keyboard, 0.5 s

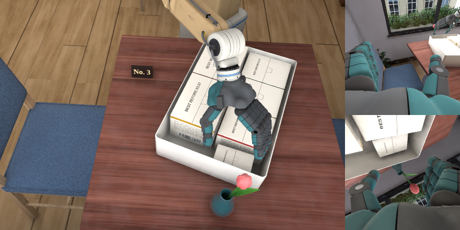R 181 756 421, 16 79 -59, 85 -41 -32, 134, tips 0 -82 180, 43 78 184, 14 78 184, -14 78 184, -43 78 184. L 825 667 942, -25 10 -96, -96 8 26, 156, tips 0 97 180, 43 -93 183, 14 -93 183, -14 -93 183, -43 -93 183. Camera 952, 1 83 56, 100 -1 0

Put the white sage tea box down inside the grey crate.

R> r55 w1
